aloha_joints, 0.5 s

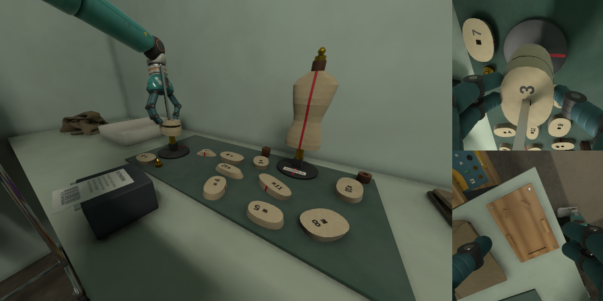R joints 109 105 -83 114 -69 95 38, 364 -398 1091, 0 0 -100, -100 8 0, 72, tips 0 -46 146, 12 44 146, -12 44 146. L joints 75 103 -91 65 -50 81 -15, 339 639 939, -4 -25 -97, 97 24 -10, 50, tips 0 34 145, 12 -32 146, -12 -34 147. Torso joints 470. Base. Head 52 24. Camera 165 73 1056, 57 72 -40, 78 -62 0
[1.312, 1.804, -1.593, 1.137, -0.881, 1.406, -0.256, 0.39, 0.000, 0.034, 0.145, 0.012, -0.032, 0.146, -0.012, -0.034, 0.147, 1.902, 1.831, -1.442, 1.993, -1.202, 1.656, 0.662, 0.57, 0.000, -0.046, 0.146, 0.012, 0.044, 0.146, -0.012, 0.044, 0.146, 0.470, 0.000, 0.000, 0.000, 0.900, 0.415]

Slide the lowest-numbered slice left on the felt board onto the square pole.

[1.312, 1.805, -1.592, 1.139, -0.882, 1.403, -0.254, 0.49, 0.000, 0.043, 0.146, 0.012, -0.041, 0.147, -0.012, -0.042, 0.147, 1.902, 1.830, -1.442, 1.993, -1.202, 1.656, 0.662, 0.58, 0.000, -0.046, 0.146, 0.012, 0.044, 0.146, -0.012, 0.044, 0.146, 0.470, 0.000, 0.000, 0.000, 0.900, 0.415]
